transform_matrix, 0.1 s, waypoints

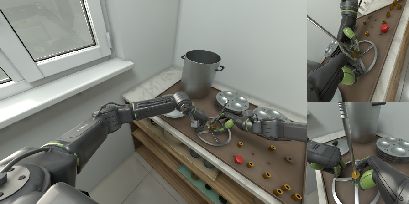R 579 -95 906, -21 58 -78, 96 29 -5, 24, tips 15 28 125, 24 67 126, 6 67 126, -10 40 66, -22 39 59. L 547 -14 889, 1 0 -100, -56 83 -1, 0, tips 14 -44 122, 26 -47 122, 6 -52 124, -10 -43 56, -22 -42 51. Base. Camera 100 32 1437, 67 29 -68, 40 -92 0
right matrix: -0.197 0.957 -0.215 0.579 0.760 0.287 0.583 -0.095 0.619 -0.049 -0.784 0.906; gripper: 0.024; thumb: 0.015 0.028 0.125; index: 0.024 0.067 0.126; middle: 0.006 0.067 0.126; ring: -0.010 0.040 0.066; little: -0.022 0.039 0.059
left matrix: -0.825 -0.565 0.012 0.547 -0.565 0.825 -0.002 -0.014 -0.009 -0.008 -1.000 0.889; gripper: 0.000; thumb: 0.014 -0.044 0.122; index: 0.026 -0.047 0.122; middle: 0.006 -0.052 0.124; ring: -0.010 -0.043 0.056; little: -0.022 -0.042 0.051
base: 0.000 0.000 0.000

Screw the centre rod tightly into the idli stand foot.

right matrix: -0.193 0.958 -0.213 0.579 0.760 0.284 0.585 -0.095 0.620 -0.049 -0.783 0.905; gripper: 0.006; thumb: 0.017 0.050 0.117; index: 0.022 0.051 0.121; middle: 0.005 0.054 0.121; ring: -0.010 0.040 0.064; little: -0.021 0.040 0.057
left matrix: -0.823 -0.569 -0.001 0.547 -0.569 0.823 0.002 -0.013 -0.001 0.002 -1.000 0.885; gripper: 0.001; thumb: 0.020 -0.073 0.105; index: 0.020 -0.037 0.117; middle: 0.004 -0.037 0.115
base: -0.001 0.000 0.000
